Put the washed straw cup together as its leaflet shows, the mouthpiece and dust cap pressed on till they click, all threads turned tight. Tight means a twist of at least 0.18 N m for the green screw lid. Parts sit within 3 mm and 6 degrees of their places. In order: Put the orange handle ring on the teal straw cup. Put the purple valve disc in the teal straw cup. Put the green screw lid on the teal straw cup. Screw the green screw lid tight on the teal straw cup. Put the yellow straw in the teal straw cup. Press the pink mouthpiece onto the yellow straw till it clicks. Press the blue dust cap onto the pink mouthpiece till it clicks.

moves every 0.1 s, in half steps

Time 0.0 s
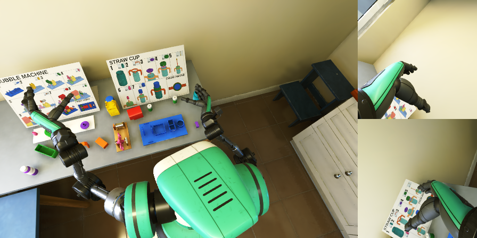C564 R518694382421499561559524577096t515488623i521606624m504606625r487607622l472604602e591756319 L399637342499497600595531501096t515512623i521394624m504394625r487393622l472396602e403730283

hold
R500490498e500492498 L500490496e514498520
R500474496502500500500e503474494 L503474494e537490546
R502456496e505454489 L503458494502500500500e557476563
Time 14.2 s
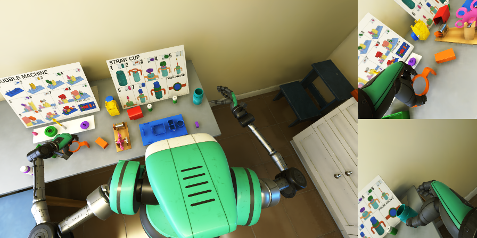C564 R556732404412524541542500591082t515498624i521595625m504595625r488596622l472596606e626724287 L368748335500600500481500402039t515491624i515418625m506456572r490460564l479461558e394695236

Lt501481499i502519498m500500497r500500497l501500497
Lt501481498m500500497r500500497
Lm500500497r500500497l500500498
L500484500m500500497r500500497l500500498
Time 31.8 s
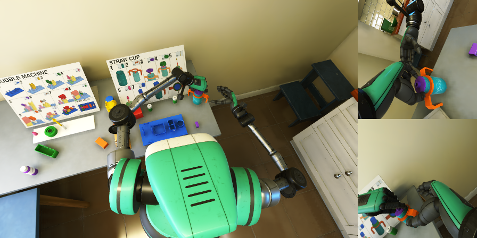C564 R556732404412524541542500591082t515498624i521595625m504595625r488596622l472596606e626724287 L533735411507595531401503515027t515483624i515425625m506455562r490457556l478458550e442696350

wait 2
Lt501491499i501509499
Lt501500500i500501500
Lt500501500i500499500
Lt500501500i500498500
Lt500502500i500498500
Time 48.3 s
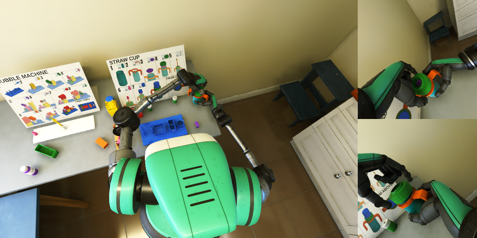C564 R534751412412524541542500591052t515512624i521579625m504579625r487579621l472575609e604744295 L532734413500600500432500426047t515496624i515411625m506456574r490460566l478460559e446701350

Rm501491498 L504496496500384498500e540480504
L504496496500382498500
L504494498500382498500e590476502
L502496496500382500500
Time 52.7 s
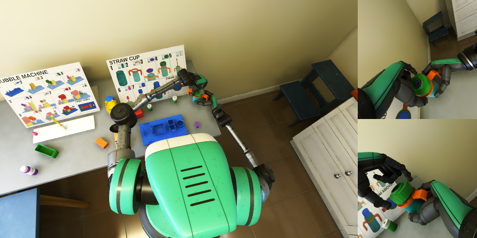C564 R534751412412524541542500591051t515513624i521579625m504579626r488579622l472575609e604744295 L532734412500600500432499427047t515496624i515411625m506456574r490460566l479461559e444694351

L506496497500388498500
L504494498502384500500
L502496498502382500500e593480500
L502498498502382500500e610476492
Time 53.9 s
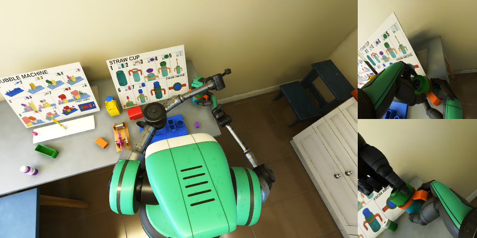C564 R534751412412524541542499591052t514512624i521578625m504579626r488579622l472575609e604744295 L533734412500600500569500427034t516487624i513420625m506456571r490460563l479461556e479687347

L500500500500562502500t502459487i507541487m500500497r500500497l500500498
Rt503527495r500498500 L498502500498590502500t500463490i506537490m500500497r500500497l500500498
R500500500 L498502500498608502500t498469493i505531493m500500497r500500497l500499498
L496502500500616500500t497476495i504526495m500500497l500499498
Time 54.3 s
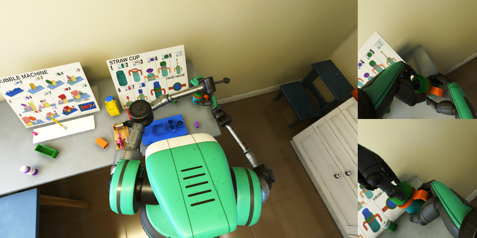C564 R534751412412524541542500591052t515512624i521578625m504579626r488579622l472575609e604744295 L534734412499600499520499402034t517487624i513420625m506456567r490460559l479461554e461688351

L496504500500618500500t497481497i504520497m500500497r500499497l500499498e399514503
L496504502500618500500t498485498i503516498m500500497
L496504502500616500500t499485498i502515498l500499499
L496504504500610500500t500480497i502519497m500499498r499499499
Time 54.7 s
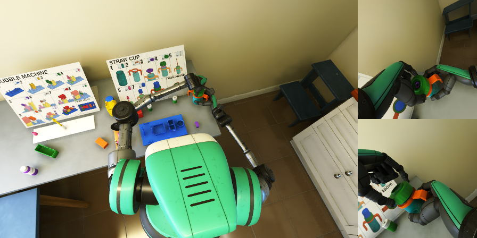C564 R534751412412524541542500591052t515512624i521578625m504579626r488579622l472575609e604744295 L533734411499600499443499418035t515488624i516420625m506456564r491459557l479459552e446692351

L496506504500604500500t501471494i503528494m500499499r499498499
L498506504500592498500t501464491i503534491l500499500
L498506504500576498500t501470494i502529494
L500506504500548498500t500489499i500511499r500501500
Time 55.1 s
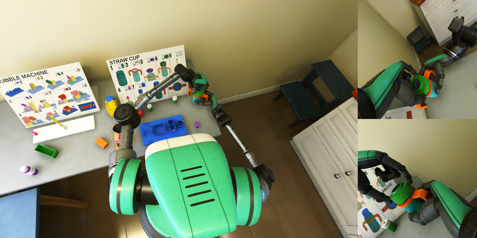C564 R534751412412524541542500591051t516513624i521579625m504579626r488579622l472575609e604744295 L533733411500600500405500468035t515487624i515420625m506455563r490457556l478458551e448696351

Lt500501500i501499500l500501500
Rt500525496 L500508502500504500500t500502500
L498506502t499502500i500498500
Lt499502500i500498500
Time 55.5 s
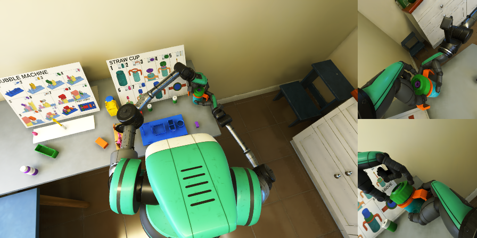C564 R534751412412524541542500591052t516513624i521579625m504579626r488579622l472575609e604744295 L533734412500600500403500477039t515491624i516418625m506455563r490458556l478459551e450697351

Lt500504500i500495500m500501501r500500501l501500501
Lt500506500i499492500m500501505r500501504l500500503
Lt500504500i499494500m500502507r500501503l501501503
Rt501527495m500491498 Lm500501507r500501506l501502506
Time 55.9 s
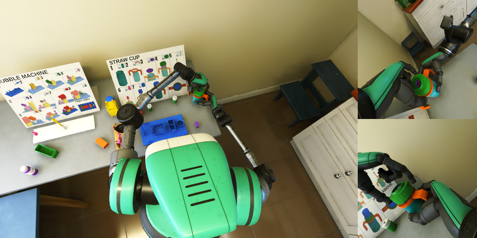C564 R534751412412524541542500591052t515513624i521579625m504579626r488579622l472575609e604744295 L533734412500600500403500477047t515496624i516411625m506457567r490459559l478459554e450697351

Lm500500506
Lm500499505r500500504
Li500501500r500500502l500500502
Lr500500502
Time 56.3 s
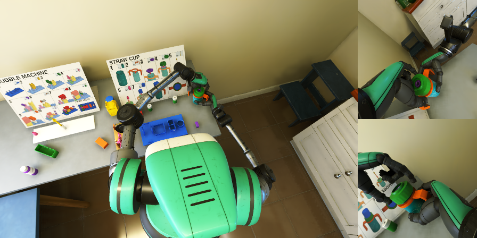C564 R534751412412524541542500591051t515513624i521579625m504579626r488579622l472575609e604744295 L533734412500600500403500477047t515496624i515411625m506456574r490460564l479461559e450697351

Lr500500502l500500501
hold
L500500500500488500500
L500498500500464500500e474488499
L500498498500436498500
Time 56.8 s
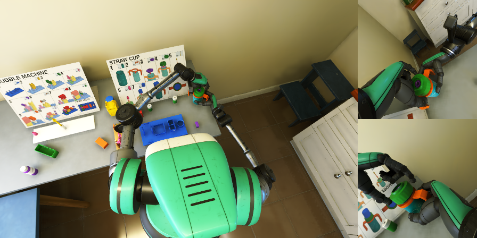C564 R534751412412524541542500591051t515513624i521579625m504579626r488579622l472575609e604744295 L533734412500600500406500467047t515496624i515411625m506456574r490460566l479461559e448696351

L500496496500416498500
L502498496500404498500e490494499
L504496498500394498500
L504498498500386498500
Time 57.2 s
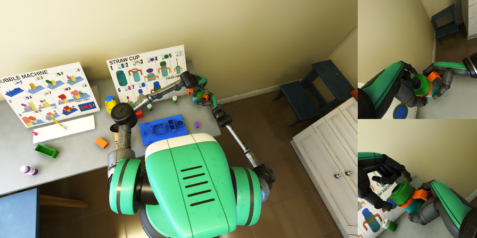C564 R534751412412524541542500591051t515513624i521579625m504579626r488579622l472575609e604744295 L533734412500600499444499417047t515496624i515411625m506456574r490460566l479461559e445694351

L504496498502382500500
L504498498502382500500e591480500
L502498498502384500500e607474494
L500496500500388500500t500496500i500504500
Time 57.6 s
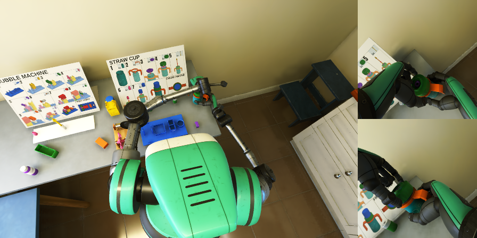C564 R534751412412524541542500591051t515513624i521579625m504579626r488579622l472575609e604744295 L533734412501600500522500402047t515496624i515411625m506456574r490460566l479461559e461690351

L500498498500402500500t500490500i500510500
L500500496500424502500t500497500i500502500
L500500496500456502500t501486500i501513500m500500498r500500499l500500499
Lt502474496i502526496m500500497r500500497l501499498
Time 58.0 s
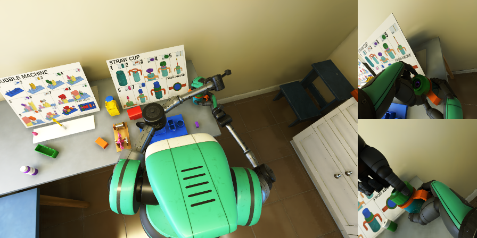C564 R534751412412524540542500591051t515512624i521578625m504579626r488579622l472575609e604744295 L534734412500600501569500427037t515489624i516416625m506456574r490460566l479461559e479689347

Lt503459489i504541488m500500497l501500497
L498500498498506500500t503460488i504541487m500500497r500500497l501499497
L500500498498530502500t503458487i504544486m500500497r500500497
L500500500500558502500t503459487m500500497r500500497l500500498e427496522
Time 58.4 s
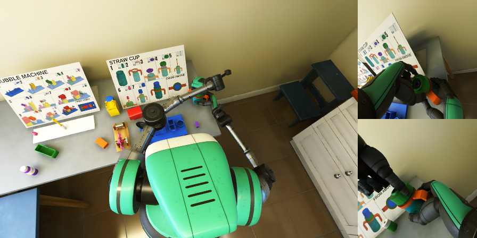C564 R534751412412524541542500591051t515512624i521578625m504579626r488579622l472575609e604744295 L534734412500600500564500423033t515485624i518418626m506456570r490460562l479460556e477689348

L498502500500588500500t503462489i502541488m500500497r500500497l500500498
L496502500498606500500t505467491i498536490m500500497r500500497l500500498
L498504500498614502500t507472493i496532492m500500497l500499498e388508510
L498504502500616502500t508475495i495528494m500500497r500499498l500499498
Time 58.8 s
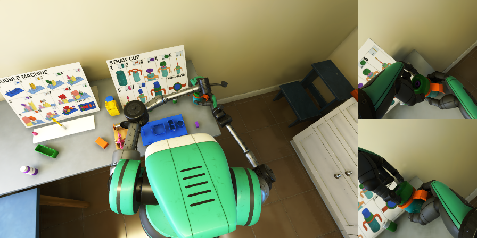C564 R534751412412524541542500591051t515512624i521579625m504579626r488579622l472575609e604744295 L533734412499600499502500400033t514486624i517419626m506456566r490460559l479460553e456690352

L498504502500618500500t505478496i500524496m500500497r500499498l500499498
L498504502498616500500t501481497i501520497m500499498
L498506502500610500500t498483498i502518498r500499499l500499499
L500506504500604498500t497482497i502519497m500499499
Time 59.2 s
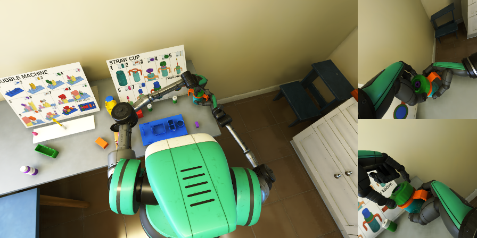C564 R534751412412524541542500591051t515513624i521579625m504579626r488579622l472575609e604744295 L533734411499600500430499429035t519487625i514419625m506455563r490459557l478459551e445694351

L498506504500592498500t498477496i504523496r499499499
L500508504498578500500t498475496i503523496
L500506502498550500500t499489499i501509499r500499500
L500506502t501500500i498499500r501500500
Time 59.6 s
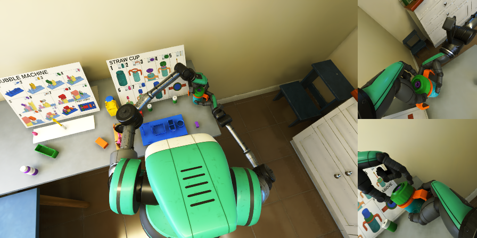C564 R534751412412524541542500591051t515513624i521579625m504579626r488579622l472575609e604744295 L533734411500600500403500475035t518488624i515420625m506455563r490458556l478458551e450697351

L498506502500506500500t500501500i499498500m500500501
Lt500502500i500498500
L500504502t499502500i500498500
Lt499504500i500496500r500501501
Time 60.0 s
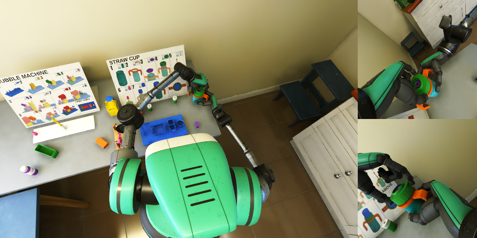C564 R534751412412524541542500591051t515513624i521579625m504579626r488579622l472575609e604744295 L533735412499600500402499478039t519490624i514417625m506455563r491458556l478458551e451697351

Lt497507500i500493500m500501505r500502503l500500503
Lt497505500i500495500m500502507r499501506l500502505
Li501497500m500502508l500501503
Lm500500506r500500503l501502505
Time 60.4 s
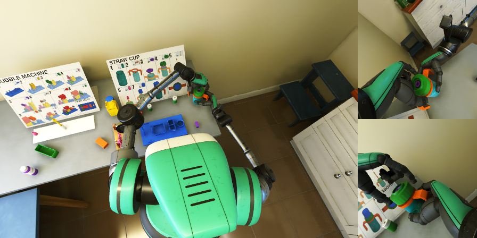C564 R534751412412524541542500591051t515513624i521579625m504579626r488579622l472575609e604744295 L533735412500600500403500478047t516496625i514411625m506457570r490460562l478460555e451697351

Lt499500500r500500502
Lr500500502
Lm500500501r500500502l500500502
Lr500500502
Lr500500502
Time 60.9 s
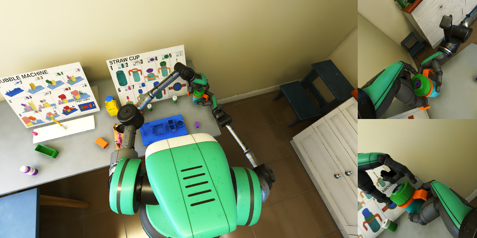C564 R534751412412524541542500591051t515513624i521579625m504579626r488579622l472575609e604744295 L533735412500600500403500478048t515496624i515410625m506456574r490460565l479461559e451697351

L500498500500490498500e488494501
L500498500500464498500
L500498498500438498500
L500498496500416498500
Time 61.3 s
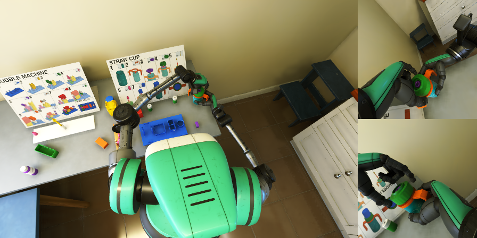C564 R534751412412524541542500591051t515513624i521579625m504579626r488579622l472575609e604744295 L533735412500600500413500450048t515496624i515410625m506456574r490460566l479461559e446696351

L500496498502404498500
L502496498502394498500
Rr499497500 L504496498500388498500
L504498498500384498500
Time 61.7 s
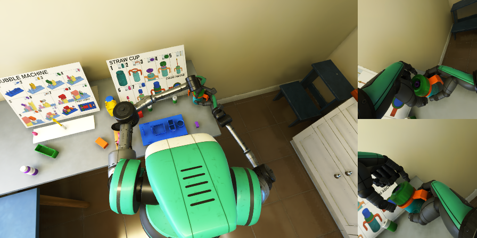C564 R534751412412524541542500591051t515513624i521579625m504579626r487579622l472575609e604744295 L533735412501600500470500405048t515496624i515410625m506456574r490460566l479461559e447692352

L502496500500382500500
L502498498500382500500
L502498498502384500500t500498500i500503500e617488483
L500498496502400502500t500492500i500509500
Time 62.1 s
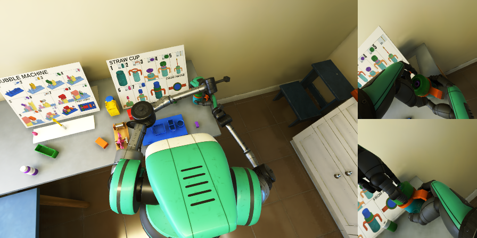C564 R534751412412524541542500591051t515513624i521579625m504579626r487579622l472575609e604744295 L534735412501600501539500408047t515496624i515411625m506456574r490460566l479461560e466690351

L500498496500422502500t500489500i500512500e598480473
L498500496498454502500t500490500i500505500
Lt500499500i500504500
L498500498498496500500t501485498i502519497m500500498r500500498l500500498
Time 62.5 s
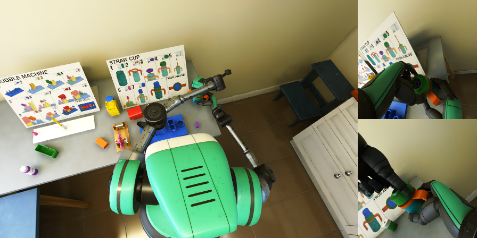C564 R534751412412524540542500591051t514512624i521578625m504579626r487579622l472575609e604744295 L533734412500600501570501428037t516488625i515417625m506456574r490460566l479461559e479688347

L500500498500504500500t502469494i504536492m500500497r500500497
L500500498500526500500t502461489i504542487m500500497l501500497
L500500498500556502500i503541488m500500497r500500497
L498502500498586502500t503458487i506543486m500500497r500500497l501499498
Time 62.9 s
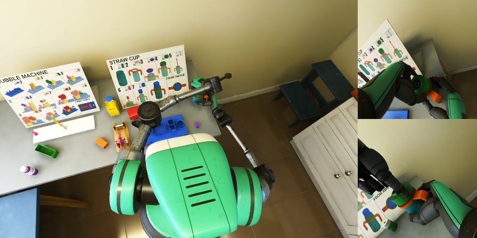C564 R534751412412524541542499591051t514512624i521578625m504579626r487579622l472575609e604744295 L534734412499600501550501413033t517486624i513419625m506456570r490460562l479461556e473688349

L498502500498604502500t501461488i507541487m500500497l501500498
L498502500498614500500t500466491i507538490m500500497r500500497l500500498
L498502500498618500500t498472494i505532493m500500497l500500498e397512505
L498504500498616500500t498478496i504526496m500500497r500499497l500500498
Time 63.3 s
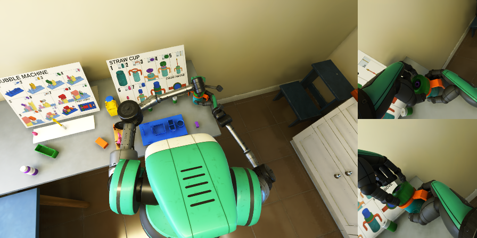C564 R534751412412524541542500591051t515512624i521578625m504579626r487579622l472575609e604744295 L533734411500600500474500403034t515487624i515419625m506456566r490460559l479460554e452690352

L498504500500614500500t499483497i501520497m500500497l500499498
L498504502500608500500t500485498i502517498r500499498l500499498
L496506504500604500500t500484498i501518498m500499498r499499498
L498506504498594500500t501476496i502525495l500499499
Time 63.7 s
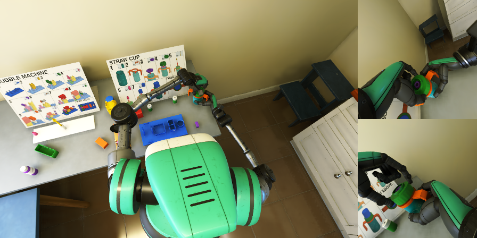C564 R534751412412524541542500591051t515512624i521579625m504579626r487579622l472575609e604744295 L533734411500600500416500446035t515488624i515420625m506456563r490459557l479459552e444694351

L498506504498582500500t501469494i503530493
L498506502498558500500t500485498i502515498
Lt499500500i500499500m500501501r501500501l500501500
L498506502500508500500t500501500i500498500
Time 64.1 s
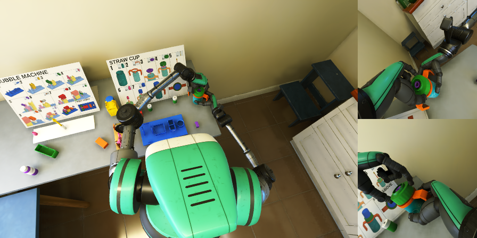C564 R534751412412524541542500591051t515513625i521579625m504579626r487579622l472575609e604744295 L533734411500600500403500476037t516489624i516419625m506456563r490459557l478459551e450697351

Lt500501500i500498500
Lt500502500i500498500
Lt499503500i500497500
L500500500t499507500i499492500m500500504r500502503l500500503
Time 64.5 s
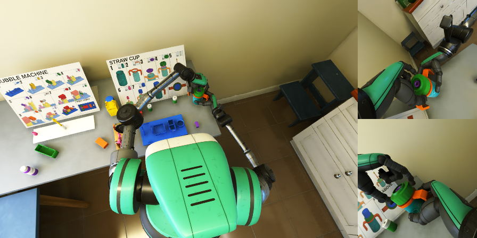C564 R534751412412524541542500591051t515512625i521579625m504579626r487579622l472575609e604744295 L533735412500600500403500477041t515492624i516416625m506456564r491459557l478460552e450697351

Lt499505500i499494500m500500506r500503503l501501503
Lt500503500m500501507r499501506l501501506
Lm500500506
Lm500500504r500500503
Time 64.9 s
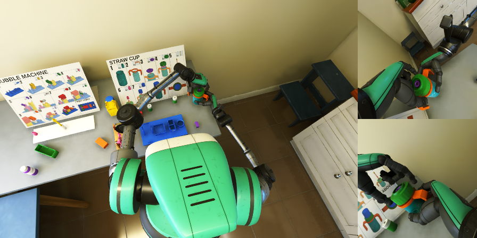C564 R534751412412524541542500591051t515512625i521579625m504579626r487579622l472575609e604744295 L533735412500600500403500477048t515496624i515411625m506457572r490460563l479461557e450697351

Lr500500502l500500502
Lm500500502r500500502
Lm500500501l500500502
Lr500499501
L500500500500494500500
L500498500500470500500e478490500
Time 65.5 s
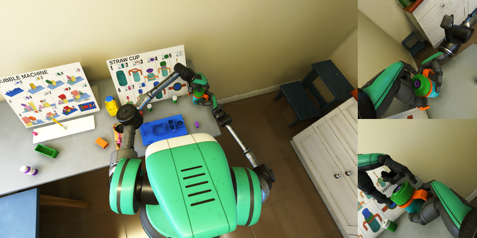C564 R534751412412524541542500591051t515512625i521579625m504579626r487579622l472575609e604744295 L533735412500600500404500474048t515496624i515411625m506457574r490460566l479461560e450697351

L500498500500444498500
L500496498500422498500
L502498498500408498500e484490498
Rt500527495r501497500 L504496498502396498500
